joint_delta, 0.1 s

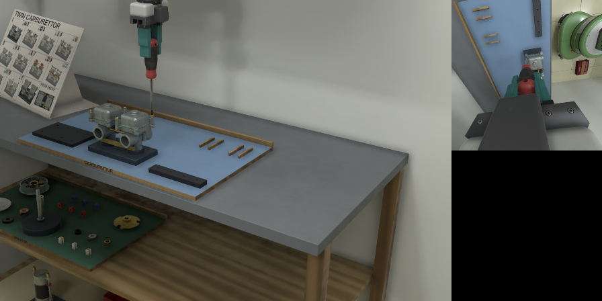R joints -45 86 89 124 -88 -93 10, 653 -95 302, 0 0 -100, -100 -1 0, 31. Torso joints 591. Base. Camera -581 -1080 705, 78 48 -39, 53 -85 2

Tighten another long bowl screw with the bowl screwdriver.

R498500511500506509802490 T504 B500500500
